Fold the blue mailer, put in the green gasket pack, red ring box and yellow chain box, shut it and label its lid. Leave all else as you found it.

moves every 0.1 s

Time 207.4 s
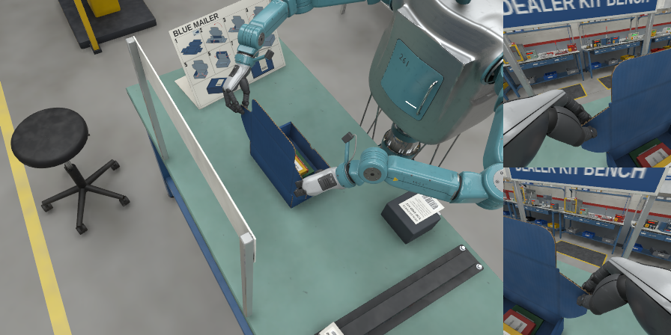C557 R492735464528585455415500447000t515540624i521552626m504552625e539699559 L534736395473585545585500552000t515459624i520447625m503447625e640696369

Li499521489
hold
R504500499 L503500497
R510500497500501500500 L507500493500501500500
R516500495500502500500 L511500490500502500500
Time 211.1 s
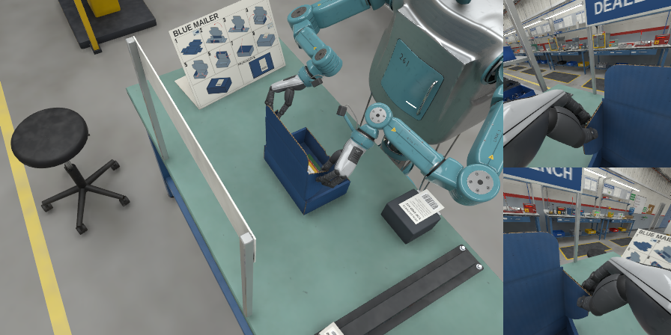C557 R518735457478583448408500538002t514538624i522556627m504555625e543713542 L548735402445583509517501599003t516461624i520440627m504447624e633707376

R511501492496490501500t500498500i500500499m500504500 L500502515501510504500t499502500i500501499m500496500
R511501492495489501500t500492500i500508498m500508500 L500502515502511504500t499509500i500497498m500491500e509499495
R510501492495489501500t500485499i500515497m500513500 L499502515502511504500t499516500i501493498m500486501
R509501493496489501500t500484499i499514497 L498501513502512504500t500517499i502494497
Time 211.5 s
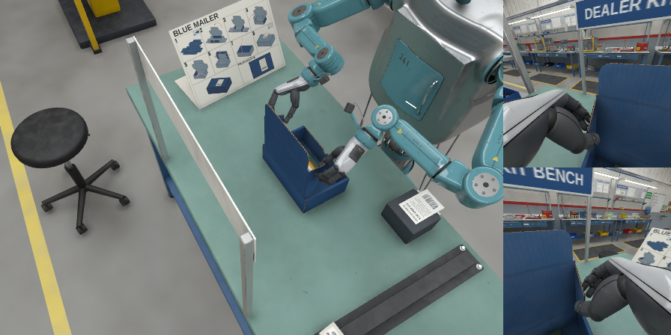C557 R522735455484579441404500527019t515530624i522566625m504563625e544714547 L548735407442580517528500596019t515469624i519432626m504438625e637707374

R507500495496489501500t500490500i499510498e500497514 L499501510502512504500t500508500i502496498
R501500503499487500500t500499500e498491522 L502501501501514501500t500501500i502501498
R494500510503484499500t500503501i500499500 L505500492499517497500t500497501i502504499
R489500513505483500500i500496500 L505499485498518495500i502506500
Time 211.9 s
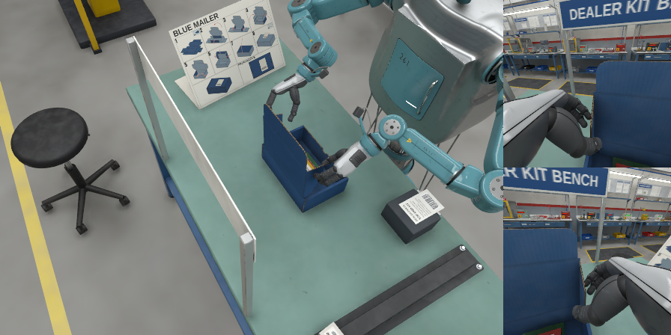C557 R522735456497579439400500505035t515523624i520576624m504570625e543711555 L549736406447580529549500587033t515477624i522426624m504431626e644704370

R486500513506483500500i500495501 L504500482497517494500i501506500
R484500511507483500500i500495501 L501500481496517494500i500505500
R482500510506483500500i501496501 L499501480497517495500i500504501
R481503516502483500500i501497501 L505503476500517499500
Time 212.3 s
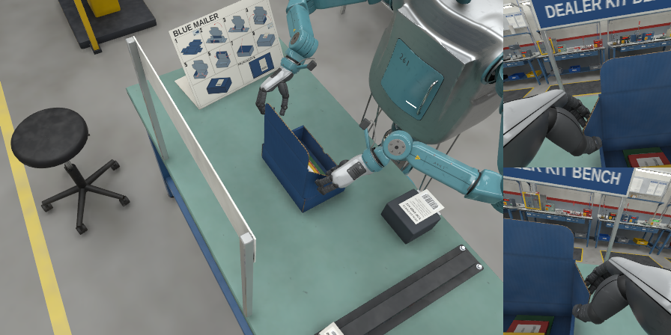C557 R516736461511584447402500480031t515524625i521570625m504570625e542704564 L550736398462584538569499572029t515476625i522432625m504431626e651698366

R482507522497483499500 L510507473503517502500i499500501
R480508517492482497500 L504507474506518505500i499498501
R476506505490481495500 L492506477509519506500i499498500
R473504494490482495500 L480504480509518506500
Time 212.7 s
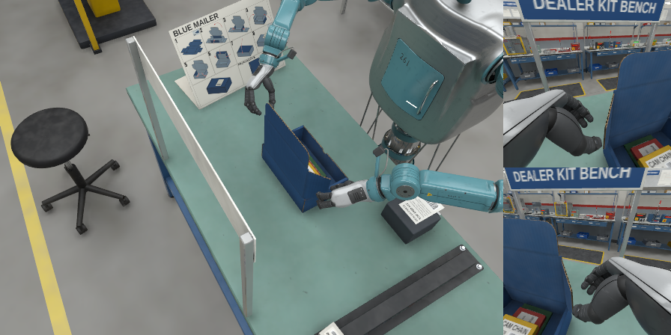C557 R507738466530577444411501455030t515524625i521569625m504570625e544700573 L550739388469577555586498551030t515476625i521431626m504431626e659694364

R474502486490484495500e494508477 L474502484509516506500e476513507
R482500487492488497500e496512478 L480500491507512505500
L492501498504506503500
R500500499
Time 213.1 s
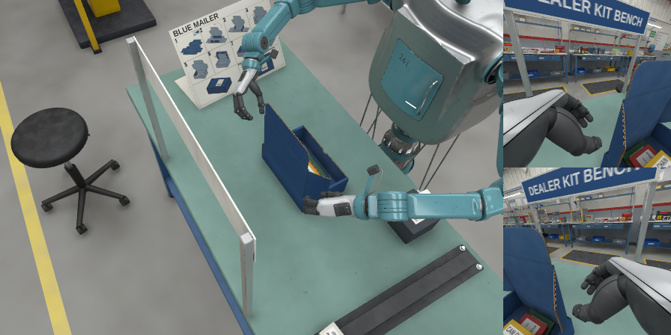C557 R502738462540571442418500443030t515524625i521569625m504570625e542703565 L544739386473571565592499539030t515476625i521431625m504431626e651699366

R501500500500500500500
hold
hold
R503500495500499500500 L501500505500499500500
